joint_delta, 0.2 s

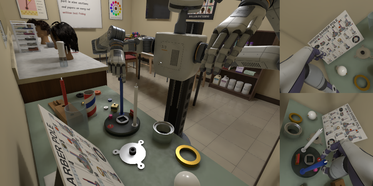R joints 83 40 -67 116 77 -74 25, 496 -45 223, 2 2 -100, 64 77 3, 6, tips 11 32 124, 27 61 125, 7 45 69, -10 41 61, -22 41 55. L joints 110 68 -71 99 91 -91 20, 520 360 383, 0 0 -100, -98 20 0, 96, tips 15 12 123, 21 -106 124, 4 -106 125, -13 -107 122, -28 -104 102. Torso joints 574. Base. Camera 932 446 470, -69 -58 -44, -66 75 5

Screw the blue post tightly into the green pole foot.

R500500500500500500500494t501510499i499490498m500500499r500500500l500500500
